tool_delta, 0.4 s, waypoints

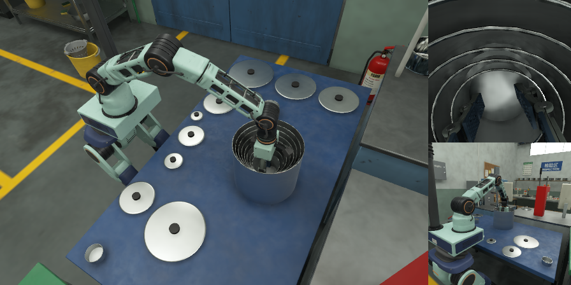R 113 912 609, 2 100 -2, -41 -1 -91, 54. Base. Camera 971, -7 77 64, 100 9 0

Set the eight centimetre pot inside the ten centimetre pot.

R500500503500500500483
